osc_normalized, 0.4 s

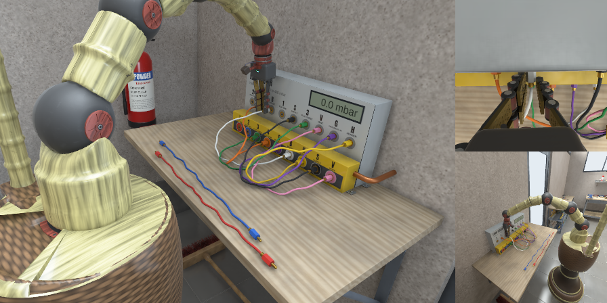R 809 140 156, 13 -3 -99, -22 -98 0, 16. Base. Camera -174 -527 527, 68 59 -43, 66 -75 4

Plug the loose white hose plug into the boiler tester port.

[0.060, -0.016, 0.000, -0.008, -0.019, -0.004, 1.00, 0.000, 0.000, 0.000]
